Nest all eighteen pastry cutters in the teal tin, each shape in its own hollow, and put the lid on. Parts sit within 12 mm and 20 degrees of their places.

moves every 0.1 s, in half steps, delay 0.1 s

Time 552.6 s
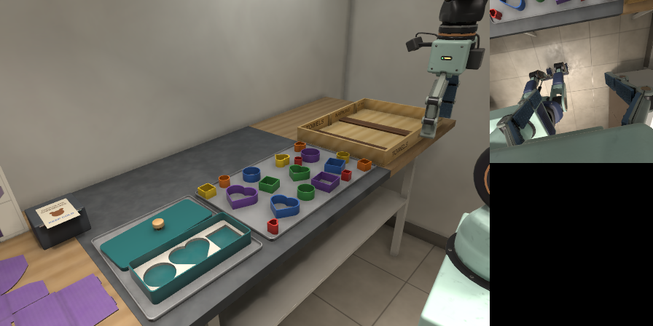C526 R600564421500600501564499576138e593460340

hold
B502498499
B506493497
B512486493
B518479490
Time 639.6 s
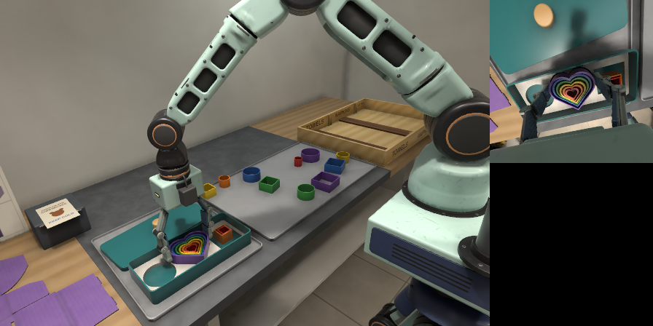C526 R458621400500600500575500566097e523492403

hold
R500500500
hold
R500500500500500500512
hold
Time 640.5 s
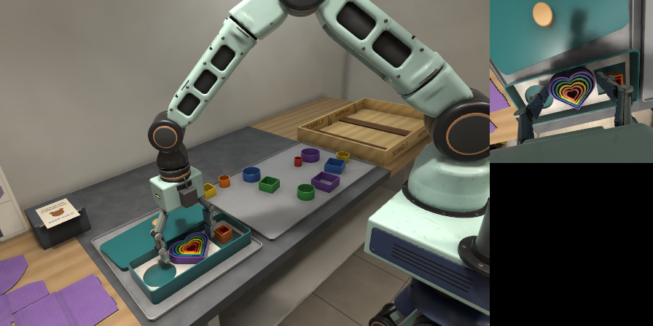C526 R458622400500600500575500566110e523492403

R499466502
R504444506500502500500
R512434517500504500460
R537448549500508500460
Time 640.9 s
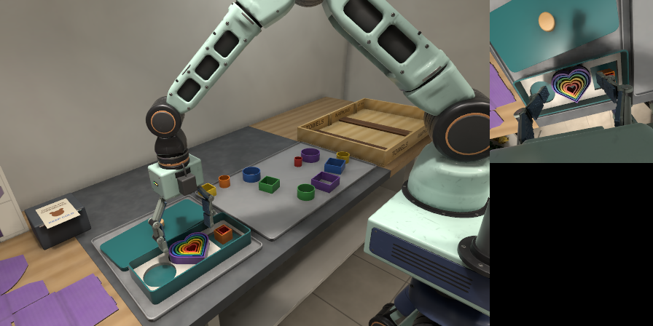C526 R459611402500600500576500565109e529486403

R561472580500514500460
R572488599498518499460
R575496603499518497460
R576502601501518498465
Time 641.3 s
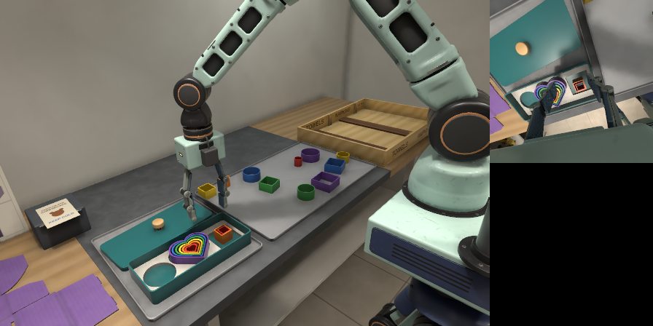C526 R471607419499600500582501557066e537481408

R574504600500518500500
R575504603500520500500
R575504603501520498500
R576504601501520498500
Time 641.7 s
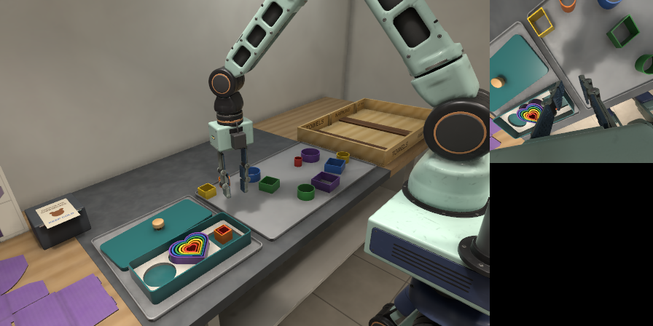C526 R488607441499600500589501545038e546477415

R572504599500518500500e536500541
R573504602500518500500e535504543
R575504603501520498500e531506542
R574504600501520498500
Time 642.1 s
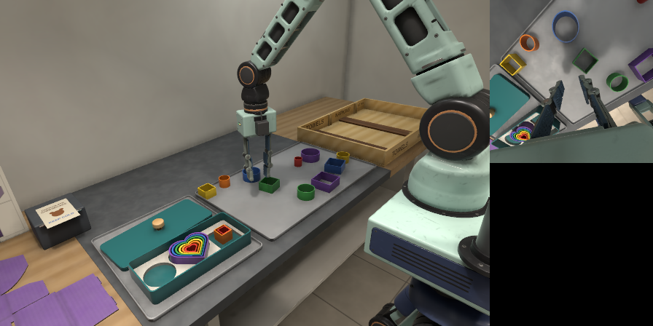C526 R504608463499600499595501532038e554477424

R574506600501518498500
R574504600500518500500
R574504600502520501500
R572504599503520499500
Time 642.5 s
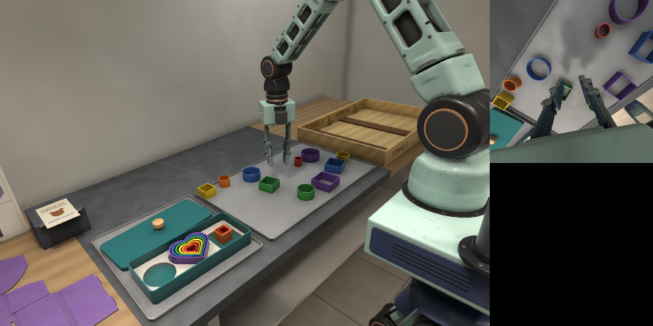C526 R520609486500600499598500518038e560480434

R570504595501518498500
R560506582500516500500
R548508565502516501500
R532510544503512499500
